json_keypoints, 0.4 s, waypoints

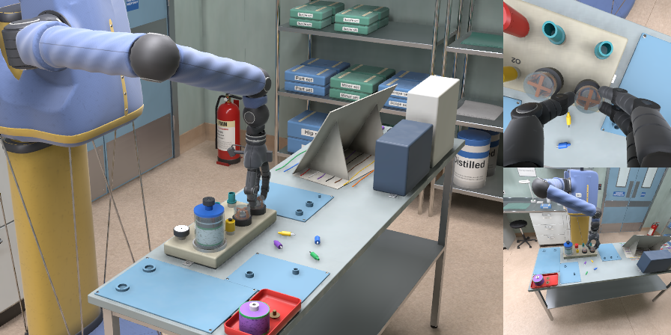R 674 29 51, 0 0 -100, -24 97 0, 38, tips 0 -31 176, 15 29 177, -15 31 178. Base. Camera 1767 -1875 1052, -46 80 -38, 87 50 0
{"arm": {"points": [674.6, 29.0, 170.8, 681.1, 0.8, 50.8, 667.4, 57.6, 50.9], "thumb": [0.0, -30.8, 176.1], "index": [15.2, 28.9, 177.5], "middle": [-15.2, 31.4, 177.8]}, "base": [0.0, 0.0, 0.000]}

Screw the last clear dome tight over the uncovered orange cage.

{"arm": {"points": [675.2, 29.6, 170.7, 682.3, -2.5, 50.6, 667.6, 62.0, 50.7], "thumb": [0.0, -35.3, 176.6], "index": [15.2, 33.6, 177.9], "middle": [-15.2, 35.7, 178.1]}, "base": [0.1, 0.0, 0.000]}
